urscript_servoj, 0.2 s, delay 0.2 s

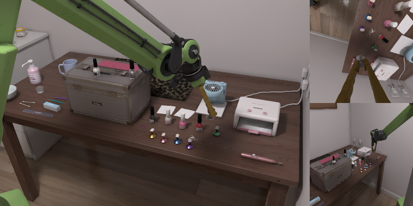R joints -19 27 130 -14 70 36, 787 195 924, 39 -10 -92, 25 97 0, 8. Torso joints 194. Camera 298 -545 1507, 30 79 -53, 93 -38 -4
servoj([-0.3327, 0.4700, 2.2766, -0.2466, 1.2183, 0.6316])
rq_move(233)
set_torso([0.194])

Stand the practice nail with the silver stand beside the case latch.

servoj([-0.3534, 0.3429, 2.0977, -0.1982, 1.1795, 0.4784])
rq_move(255)
